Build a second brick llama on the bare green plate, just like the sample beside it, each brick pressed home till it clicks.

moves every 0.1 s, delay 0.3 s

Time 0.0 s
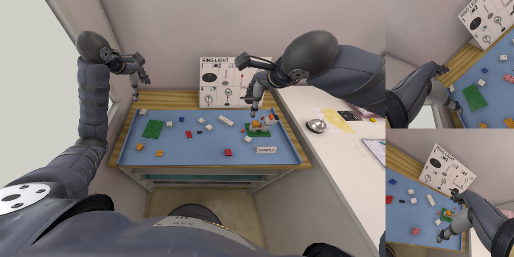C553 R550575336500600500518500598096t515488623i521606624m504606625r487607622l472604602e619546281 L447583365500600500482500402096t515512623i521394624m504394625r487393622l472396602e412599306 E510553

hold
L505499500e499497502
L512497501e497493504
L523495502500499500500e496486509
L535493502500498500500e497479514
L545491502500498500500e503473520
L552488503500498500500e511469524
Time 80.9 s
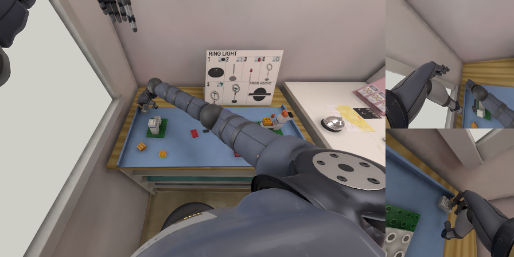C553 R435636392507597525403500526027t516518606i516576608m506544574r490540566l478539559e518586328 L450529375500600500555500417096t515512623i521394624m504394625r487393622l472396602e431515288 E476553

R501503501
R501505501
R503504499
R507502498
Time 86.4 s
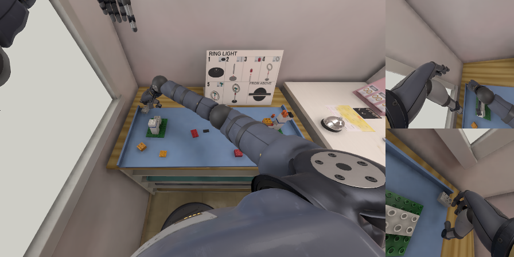C553 R441632391507597525403500526027t516518606i516576608m506544574r490540566l478539559e527588330 L450529375500600500555500417096t515512623i521394624m504394625r487393622l472396602e431515288 E476553

R503482497
R515481489498496501500
R528487479496492501500
R539495472495489501500
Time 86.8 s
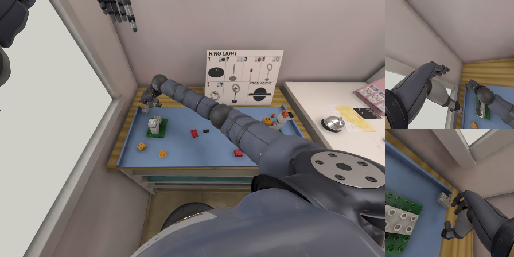C553 R442629391506597525403500525027t516518606i516576608m506544574r490540566l478539559e528587331 L451529375500600500555500417096t515512623i521394624m504394625r487393622l472396602e431515288 E476553

R543500468494488501500
R544504467493488500500
R543506467493488500500
R543507467493488500500
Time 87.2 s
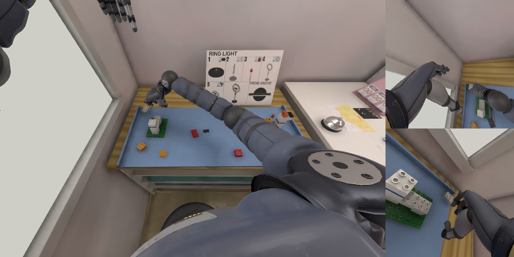C553 R456626380501598520401499511027t516518606i516576608m506544574r490540566l478539559e546593331 L450529375500600500555500417096t515512623i521394624m504394625r487393622l472396602e431515288 E476553

R543508467493488499500
R543508467493487499500
R542509468493488499500
R538511471494489499500
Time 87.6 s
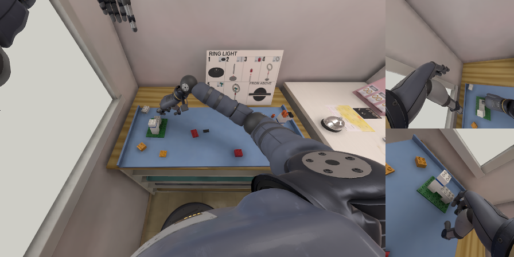C553 R474628366499599511400500494027t516518606i516576608m506544574r490540566l478539559e565597327 L450529375500600500555500417096t515512623i521394624m504394625r487393622l472396602e431515288 E476553

R533513474494490499500
R524516481495493499500
R516517488497495499500
R508516493
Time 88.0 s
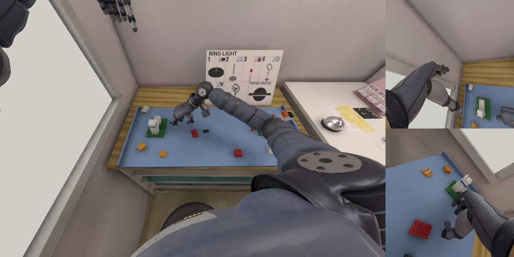C553 R490633353499600503403499478027t516518606i516576608m506544574r490540566l478539559e580597321 L450529375500600500555500417096t515512623i521394624m504394625r487393622l472396602e431515288 E476553

R503512497
R500507500
hold
hold
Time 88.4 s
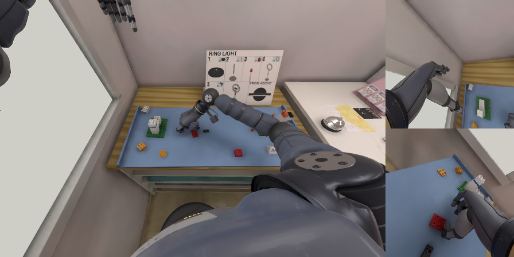C553 R495639349500600500404500473027t516518606i516576608m506544574r490540566l478539559e584599318 L450529375500600500555500417096t515512623i521394624m504394625r487393622l472396602e431515288 E476553

R500500500
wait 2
R499503500
R499506500500501499500
R497505501
R494504503
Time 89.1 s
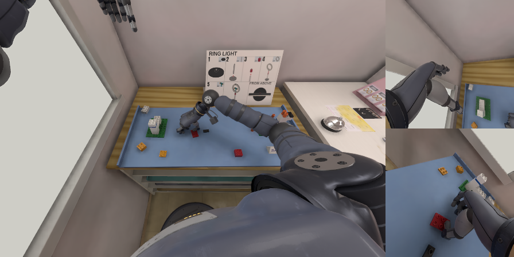C553 R494640349500600500404500473027t516518606i516576608m506544574r490540566l478539559e583599318 L450529375500600500555500417096t515512623i521394624m504394625r487393622l472396602e431515288 E476553

R490504505
R488504506
R490504506
R492504504t500500501
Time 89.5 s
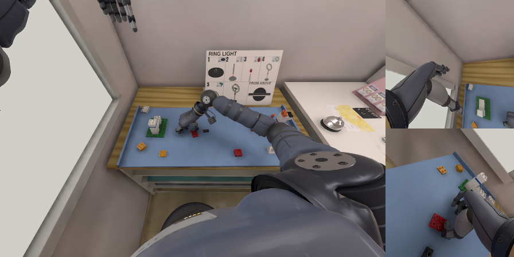C553 R492641351501600500403501474026t516518606i516576608m506544574r490540566l478539559e581600319 L450529375500600500555500417096t515512623i521394624m504394625r487393622l472396602e431515289 E476553

R496501502
R499497501
R500493500
R500490500t500500499
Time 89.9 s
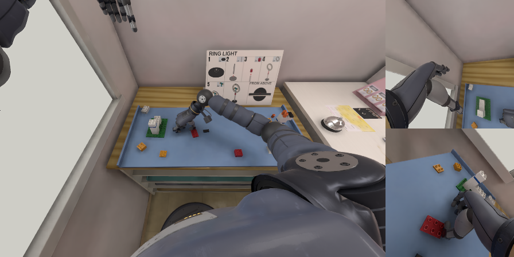C553 R489641352501600500403501474027t516518607i516576608m506544574r490540566l478539559e577600320 L450529375500600500555500417096t515512623i521394624m504394625r487393622l472396602e431515288 E476553

R500488500
R500489500
R500493500
hold
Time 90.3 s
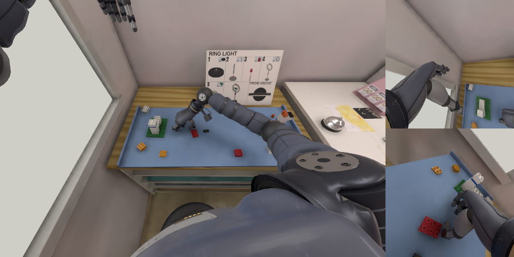C553 R489638353500600500403500474026t516518606i516576608m506544574r490540566l478539559e578599321 L450529375500600500555500417096t515512623i521394624m504394625r487393622l472396602e431515288 E476553

hold
hold
R500492499
R501486499
R508490495
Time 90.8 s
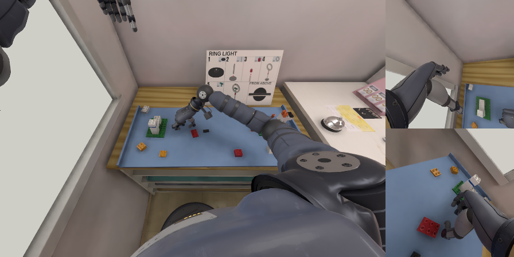C553 R489636353500600500403500474026t516518606i516576608m506544574r490540566l478539559e578598321 L450529375500600500555500417096t515512623i521394624m504394625r487393622l472396602e431515288 E476553

R515501491499499501500
R514512492e516500492
R508517495500500500500
R503516498
